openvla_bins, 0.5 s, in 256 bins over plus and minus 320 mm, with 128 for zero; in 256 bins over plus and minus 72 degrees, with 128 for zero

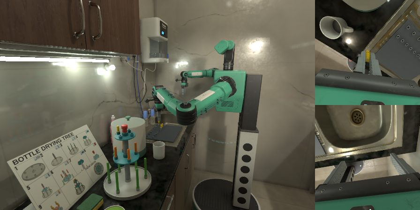R 298 -134 1907, 2 97 23, 35 -22 91, 110. L 11 101 1232, 1 97 24, -14 -23 96, 10. Base. Camera 609, -2 -97 -23

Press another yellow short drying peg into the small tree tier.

128 128 128 128 128 128 255 114 121 75 128 113 124 0 128 128 128
